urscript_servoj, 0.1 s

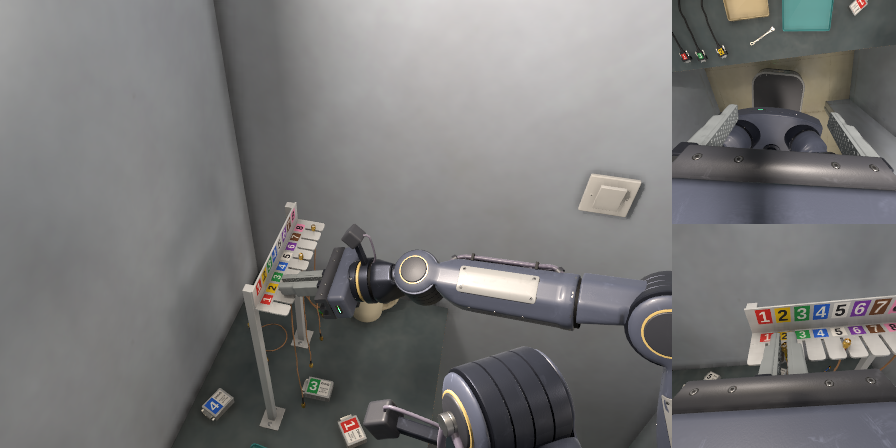R joints 10 29 5 75 38 12 -65, 730 -290 1179, 92 18 -34, 20 -98 0, 7. L joints -49 31 0 51 -14 113 46, 377 -29 1281, 0 0 -100, 0 -100 0, 110. Torso joints 515. Camera 393 194 1859, 33 -65 -68, -89 -45 -1
servoj([0.1799, 0.5004, 0.0937, 1.3096, 0.6658, 0.2093, -1.1343]) # right
rq_move(239) # right
servoj([-0.8631, 0.5381, -0.0027, 0.8913, -0.2448, 1.9714, 0.7943]) # left
rq_move(0) # left
set_torso([0.515])

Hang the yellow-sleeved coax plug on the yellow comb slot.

servoj([0.1887, 0.5071, 0.1065, 1.3077, 0.6699, 0.2065, -1.1426]) # right
rq_move(254) # right
